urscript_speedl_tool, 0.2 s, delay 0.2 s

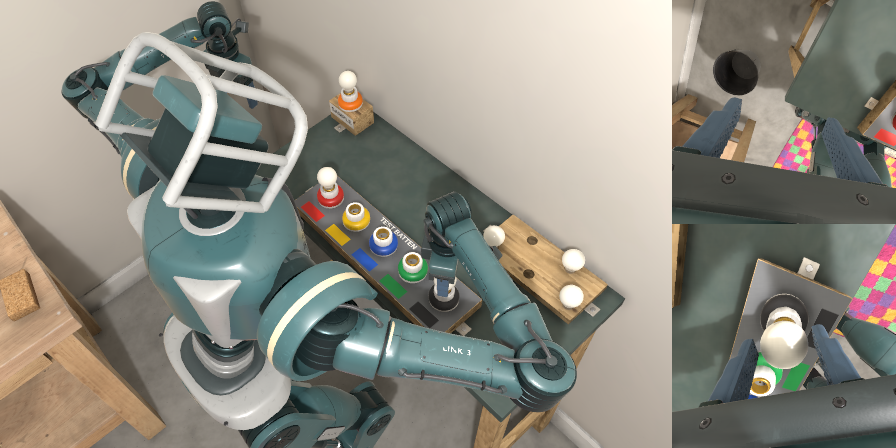R 97 1078 632, 1 100 0, -27 0 -96, 54. L -339 993 1103, 1 100 1, 80 0 -61, 80. Base. Camera 1195, -9 81 58, 99 11 0

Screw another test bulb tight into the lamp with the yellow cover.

speedl(in_tool([0.211, -0.012, 0.028, -0.01, -0.02, -0.83]), a=5) # right
rq_move(113) # right
speedl(in_tool([0.000, 0.000, 0.000, 0.00, 0.00, 0.00]), a=5) # left
rq_move(70) # left
set_base([0.000, 0.000, 0.00])
